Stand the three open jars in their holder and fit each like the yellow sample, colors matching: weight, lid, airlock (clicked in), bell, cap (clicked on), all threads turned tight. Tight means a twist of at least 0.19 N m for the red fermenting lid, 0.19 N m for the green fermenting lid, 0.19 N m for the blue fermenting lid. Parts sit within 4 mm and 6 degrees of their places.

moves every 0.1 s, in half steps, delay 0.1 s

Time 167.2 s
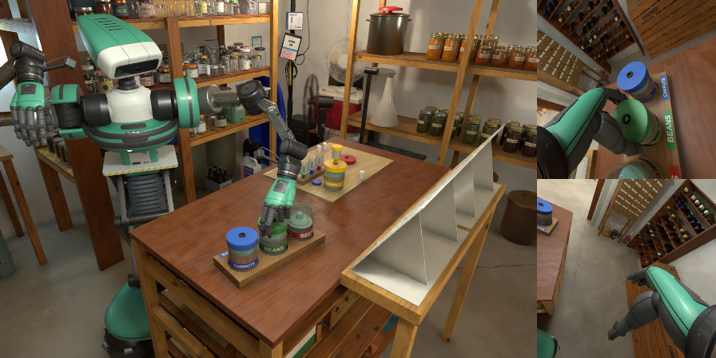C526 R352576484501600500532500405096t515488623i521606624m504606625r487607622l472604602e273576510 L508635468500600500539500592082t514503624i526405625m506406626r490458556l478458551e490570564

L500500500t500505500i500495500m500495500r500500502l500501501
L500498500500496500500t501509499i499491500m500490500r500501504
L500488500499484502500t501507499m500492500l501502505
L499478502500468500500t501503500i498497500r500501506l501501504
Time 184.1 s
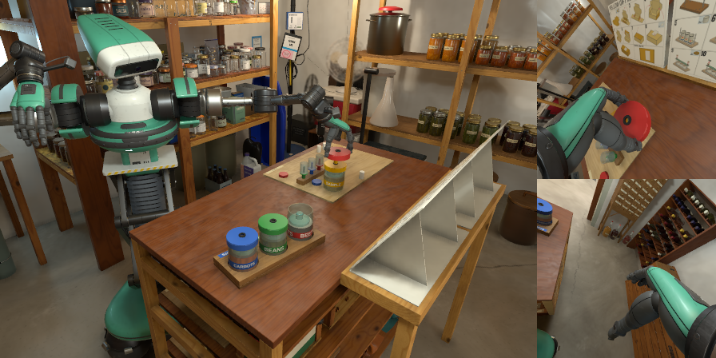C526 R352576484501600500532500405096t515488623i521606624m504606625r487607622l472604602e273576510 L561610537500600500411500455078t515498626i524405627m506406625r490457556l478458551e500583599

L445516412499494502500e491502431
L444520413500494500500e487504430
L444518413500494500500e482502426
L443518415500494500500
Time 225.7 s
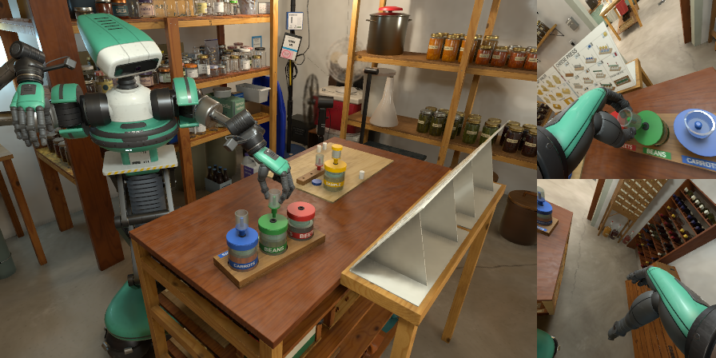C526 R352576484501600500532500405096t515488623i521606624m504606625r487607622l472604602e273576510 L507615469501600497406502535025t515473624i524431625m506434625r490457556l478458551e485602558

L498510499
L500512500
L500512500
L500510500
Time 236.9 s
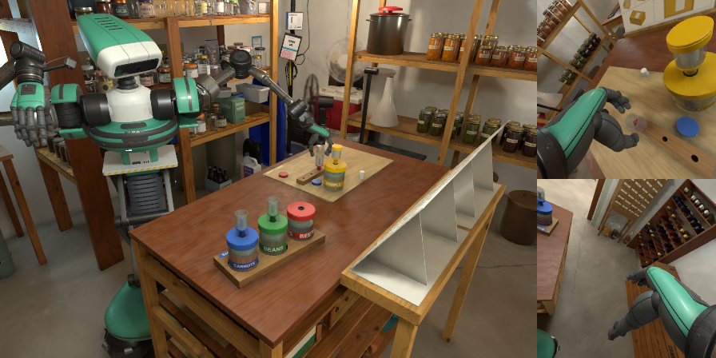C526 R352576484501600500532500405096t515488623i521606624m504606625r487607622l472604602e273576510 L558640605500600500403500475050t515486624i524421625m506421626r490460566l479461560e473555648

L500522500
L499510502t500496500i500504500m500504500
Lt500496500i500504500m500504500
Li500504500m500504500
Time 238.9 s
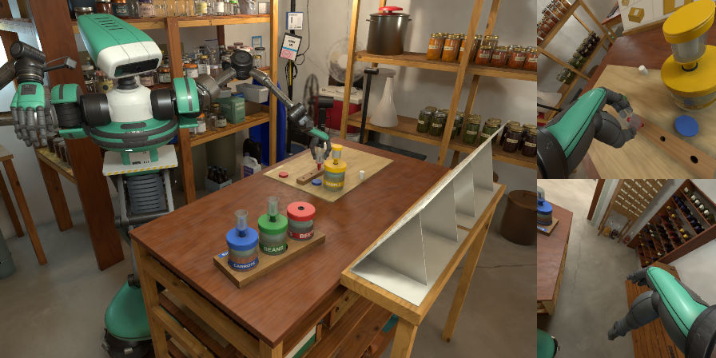C526 R352576484501600500532500405096t515488623i521606624m504606625r487607622l472604602e273576510 L558641605500600500403500475026t515473624i525432625m506434625r490459558l479459553e474555648

L470454448502506501500r499499499l500499499
L458466422502510501500
L452474407500512500500
L453476403500512500500r500498499
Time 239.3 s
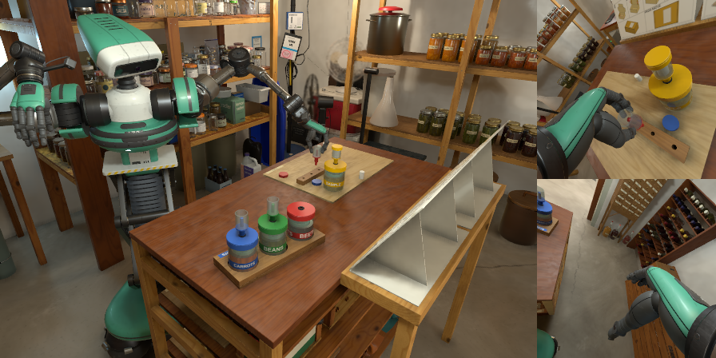C526 R351576484501600500532500405096t515488623i521606624m504606625r487607622l472604602e273576510 L552631594500600500402500479025t514473624i526432625m506434625r490458557l478458551e472553647

L456476402500510500500
L459476402499510502500
L463478400499512502500
L464478399500512500500
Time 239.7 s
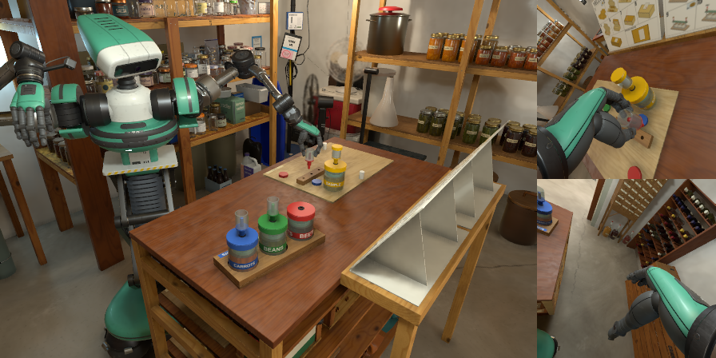C526 R352576484501600500532500405096t515488623i521606624m504606625r487607622l472604602e273576510 L542625572500600500401500487025t514473624i526432625m506434625r490457556l478458551e478555642

L467476398500512500500
L469476398499512502500e553556445
L472478398499512502500
L476476396498512499500
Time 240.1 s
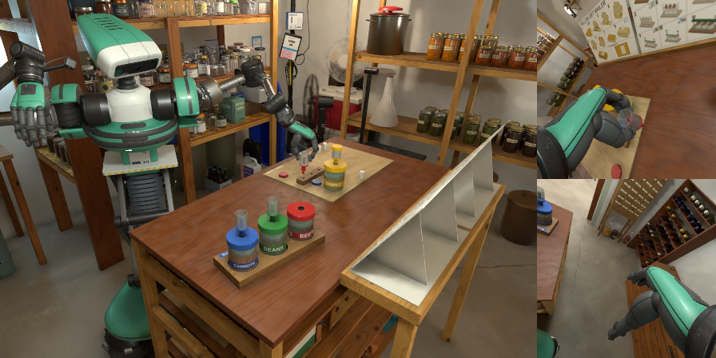C526 R352576484501600500532500405096t515488623i521606624m504606625r487607622l472604602e273576510 L535620550500600500400500496025t514473624i526432625m506434625r490457556l478458551e489563632

L479476396498510499500
L482476395500510500500t507459481i495523492
L486478396500512500500e516608379
L489478393498512499500e500574376
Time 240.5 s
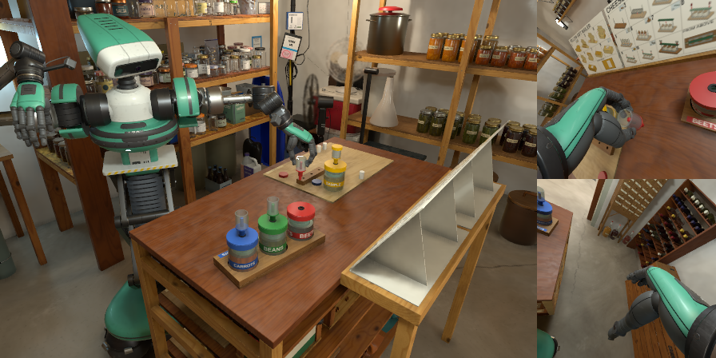C526 R352576484501600500532500405096t515488623i521606624m504606625r487607622l472604602e273576510 L530615527500600500400500504025t515473624i526432625m506434625r490457556l478458551e499586611

L490476392498510499500
L490480392498510499500
L492492396500512497500
L497506402500512497500
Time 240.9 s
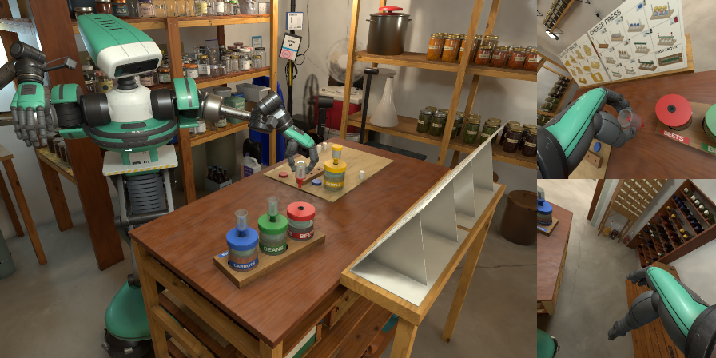C526 R352576484501600500532500405096t515488623i521606624m504606625r487607622l472604602e273576510 L528610507499600500401499511026t516473624i525432625m506434625r490457556l478458551e497598584

L500518428498508499500
L501522454
L502516481497502497500
hold
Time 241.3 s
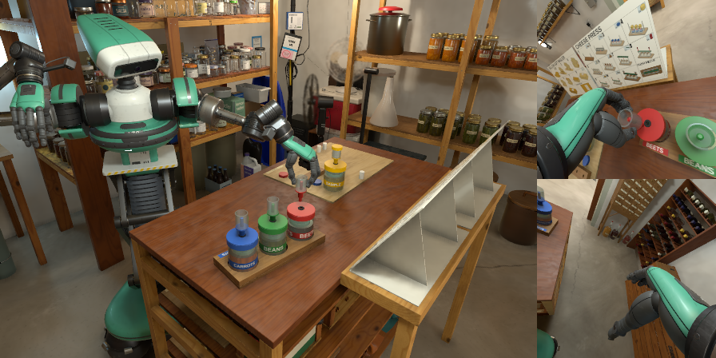C526 R352576484501600500532500405096t515488623i521606624m504606625r487607622l472604602e273576510 L527613487499600501402499518026t516473624i525432625m506434625r490457556l478458551e492599570

L502500501
hold
hold
L501504498
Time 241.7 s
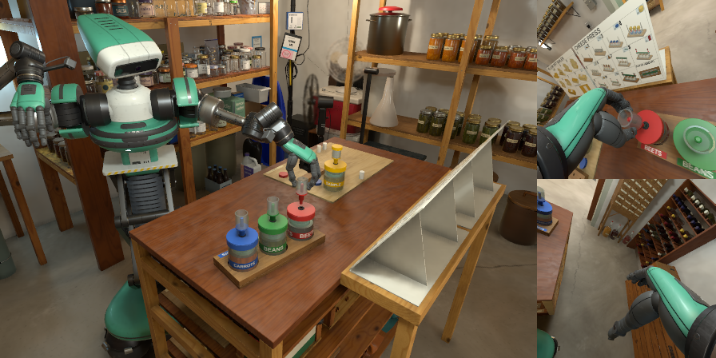C526 R352576484501600500532500405096t515488623i521606624m504606625r487607622l472604602e273576510 L527613486500600500402500519026t516473624i525432625m506434625r490457556l478458551e492599570

L501508498
L501510498
L501510498
L500510500
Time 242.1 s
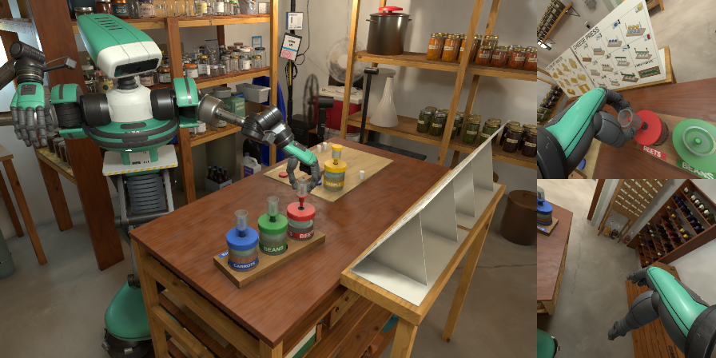C526 R352576484501600500532500405096t515488623i521606624m504606625r487607622l472604602e273576510 L528615486500600500402500519026t516473624i525432625m506434625r490457556l478458551e492600570

L498510499
L500510500
L500512500i495524491
L499510502
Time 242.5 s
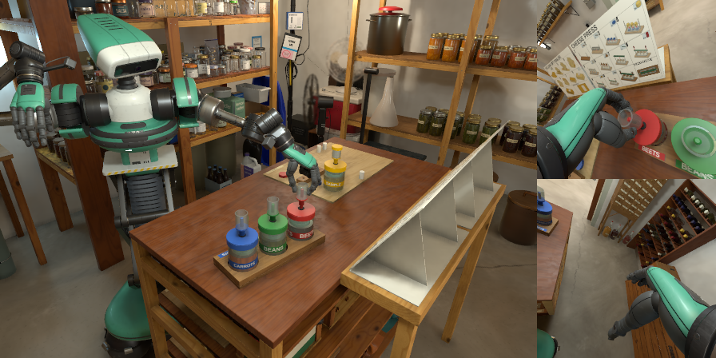C526 R352576484501600500532500405096t515488623i521606624m504606625r487607622l472604602e273576510 L528618486500600500402500519026t516474624i525432625m506434625r490457556l478458551e492600570

L499510502
L500510500
L500510500
L500512500t502459480i499524491
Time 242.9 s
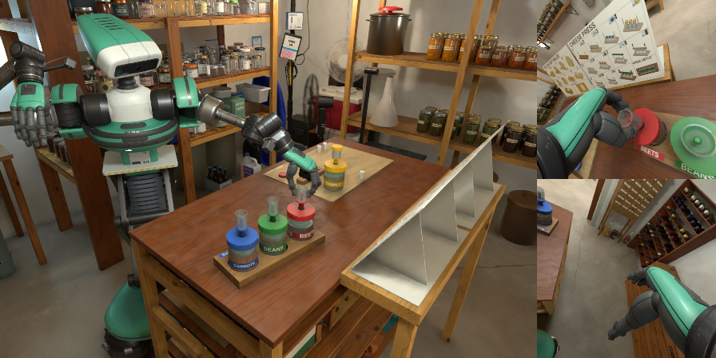C526 R352576484501600500532500405096t515488623i521606624m504606625r487607622l472604602e273576510 L528620486500600500402500519026t518474624i522431625m506435625r490457556l478458551e492602571

L500514500
L500518500502500501500
L500522500
L501526498
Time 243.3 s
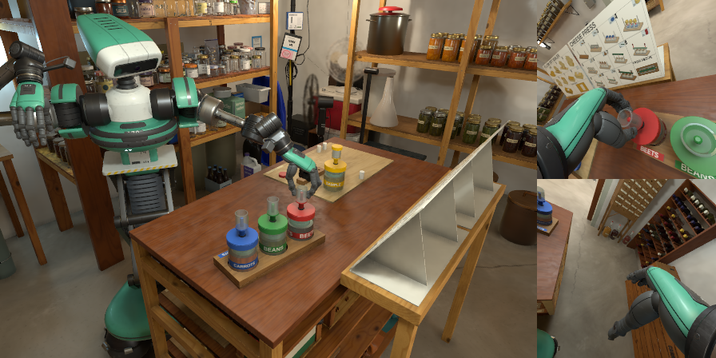C526 R351576484501600500532500405096t515488623i521606624m504606625r487607622l472604602e273576510 L528620486501600499402501519026t517474624i525432625m506434625r490457556l478458551e492602571

L501530498
L501536498t504458480i496521492
L501540498
L500544497
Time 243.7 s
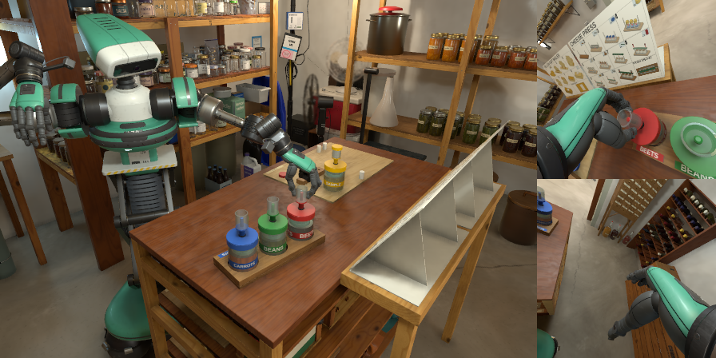C526 R351576485501600500532500405096t515488623i521606624m504606625r487607622l472604602e273576510 L528621486501600498402502518026t516474624i525433625m506435624r490457556l478458551e492602572

L505504497502500501500
L503502497503500503500
hold
L500506500
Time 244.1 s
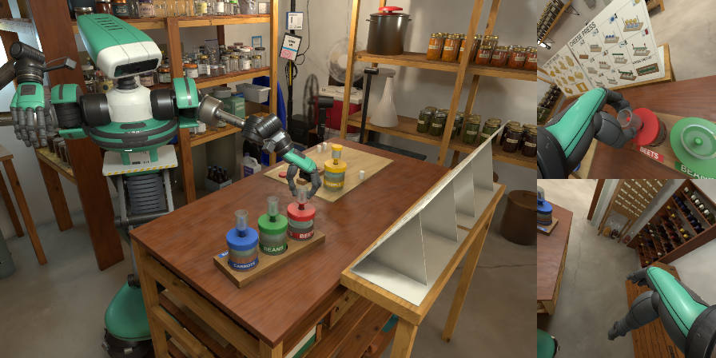C526 R352576484501600500532500405096t515488623i521606624m504606625r487607622l472604602e273576510 L528621486501600499402501518026t516474624i524432625m506434624r490457556l478458551e492602572

hold
hold
L498502499502500501500
L496498499
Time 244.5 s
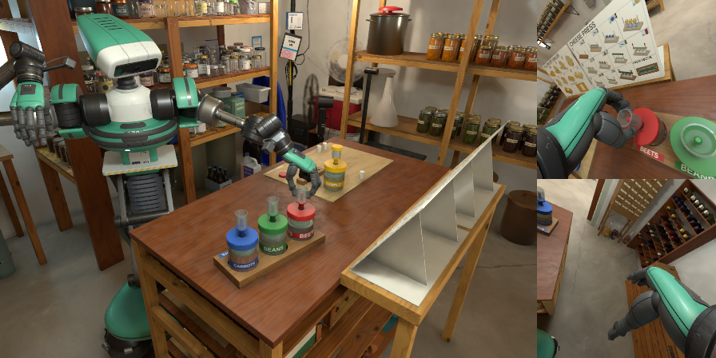C526 R351576484501600500532500405096t515488623i521606624m504606625r487607622l472604602e273576510 L528621486501600499402501518026t516474624i525432625m506434624r490457556l478458551e492602572

L496498499
hold
hold
L497496500
